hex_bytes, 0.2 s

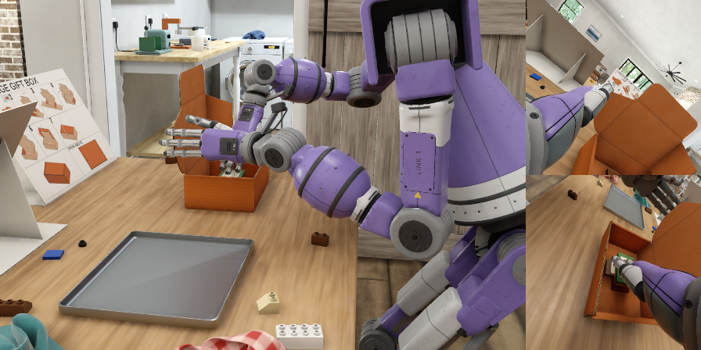R -21 403 1492, 10 97 21, -46 24 -85, 30, tips 56 104 74, 27 143 97, 4 153 102, -18 145 97. L -107 294 1265, -25 20 95, 97 7 24, 30, tips 55 -104 75, 26 -143 97, 4 -154 102, -18 -145 98. Base. Camera 1248, 0 29 96, 100 -1 0

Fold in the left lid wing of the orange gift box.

800800800800800800D82800800800800800800800800800800800800800800800800800800B1A800800800800800800800800800800800800800800800
